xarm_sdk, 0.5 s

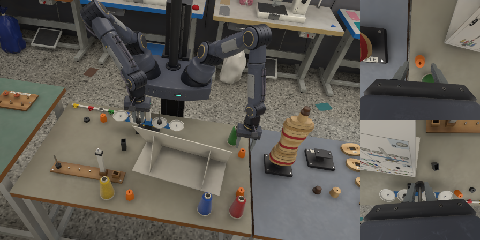R 444 -85 197, 0 0 -100, 9 -100 0, 23. L 396 432 69, 13 0 -99, 0 -100 0, 60. Base. Camera 1326 177 1099, -71 -6 -70, -14 99 6
right.set_servo_cartesian([444.1, -85.1, 197.1, 179.8, 0.0, 5.1])
right.set_gripper_position(178)
left.set_servo_cartesian([396.2, 432.3, 68.9, 180.0, -7.7, -0.3])
left.set_gripper_position(461)
base.move(0.0, 0.0, 0.0)

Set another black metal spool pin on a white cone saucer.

right.set_servo_cartesian([392.5, -8.9, 194.9, 180.0, 0.2, 26.6])
right.set_gripper_position(3)
base.move(0.2, 0.2, 0.0)
